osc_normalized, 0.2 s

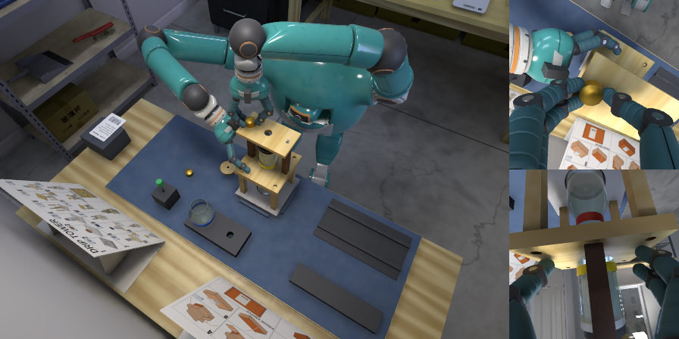R 433 -80 191, 9 77 -63, -98 18 8, 92, tips 0 -55 145, 12 54 146, -12 54 146. L 428 -93 332, 1 0 -100, -27 96 -1, 19, tips 0 17 145, 12 -19 147, -12 -19 146. Base. Camera 913 129 943, -48 -22 -85, -37 93 -3

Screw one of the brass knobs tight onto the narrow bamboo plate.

[0.000, 0.000, 0.000, 0.000, 0.000, 0.000, -0.22, 0.000, 0.000, 0.000, 0.000, 0.000, 0.000, 0.000, 0.000, 0.000, 0.003, 0.001, 0.000, 0.001, -0.001, -0.174, 0.97, 0.000, -0.085, -0.064, 0.000, 0.072, -0.043, 0.000, 0.073, -0.041, 0.000, 0.000, 0.000]
